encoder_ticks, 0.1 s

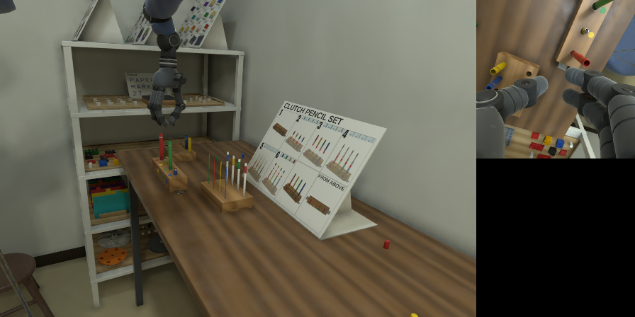R joints 114 3 -113 97 -69 25 -7, 689 145 175, -6 -5 -100, -98 -16 7, 19, tips 0 -21 177, 15 21 178, -15 20 178. Torso joints 630. Base. Camera 178 -846 412, 62 72 -32, 77 -64 5
3350,2086,766,3152,1264,2333,1968,19,0,-21,177,15,21,178,-15,20,178,630,0,0,2048

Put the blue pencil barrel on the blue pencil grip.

3338,2041,740,3057,1270,2353,1919,19,0,-22,177,15,21,178,-15,20,178,629,0,0,2048
